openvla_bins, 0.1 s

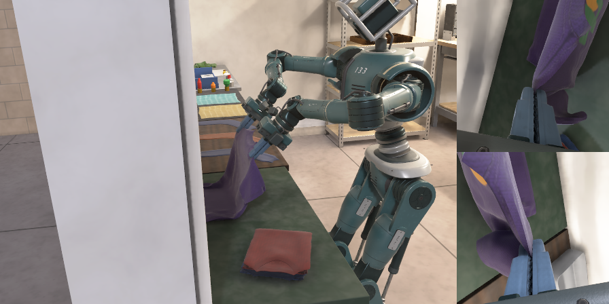R 45 -82 1779, -64 75 17, -75 -58 -31, 2. L 82 8 1520, -65 69 31, 75 54 38, 2. Base. Camera 1555, -5 -94 -34

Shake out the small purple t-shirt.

139 136 132 129 128 126 0 139 137 133 128 128 127 1 128 128 128
